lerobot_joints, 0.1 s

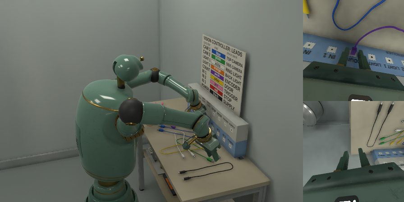R joints 32 132 -29 127 135 -47 10, 409 -429 1017, 41 10 -91, -24 97 0, 31. L joints 107 26 -108 89 92 -75 91, 638 126 867, 42 1 -91, 0 100 1, 29. Torso joints 238. Base. Camera -135 -1414 1766, 25 88 -40, 96 -28 -3
{"right_j1.pos": 31.9, "right_j2.pos": 131.7, "right_j3.pos": -28.5, "right_j4.pos": 127.1, "right_j5.pos": 134.8, "right_j6.pos": -47.2, "right_j7.pos": 10.1, "right_grip.pos": 28, "left_j1.pos": 107.4, "left_j2.pos": 26.0, "left_j3.pos": -108.2, "left_j4.pos": 88.5, "left_j5.pos": 91.6, "left_j6.pos": -75.3, "left_j7.pos": 90.9, "left_grip.pos": 26, "t1.pos": 238.0, "forward.pos": 0.0, "left.pos": 0.0, "turn_left.pos": 0.0}

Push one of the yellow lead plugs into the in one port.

{"right_j1.pos": 32.0, "right_j2.pos": 131.6, "right_j3.pos": -28.6, "right_j4.pos": 127.0, "right_j5.pos": 134.8, "right_j6.pos": -47.2, "right_j7.pos": 10.0, "right_grip.pos": 28, "left_j1.pos": 109.7, "left_j2.pos": 25.9, "left_j3.pos": -108.2, "left_j4.pos": 93.3, "left_j5.pos": 92.1, "left_j6.pos": -77.7, "left_j7.pos": 95.6, "left_grip.pos": 26, "t1.pos": 238.0, "forward.pos": 0.2, "left.pos": 0.0, "turn_left.pos": 0.0}
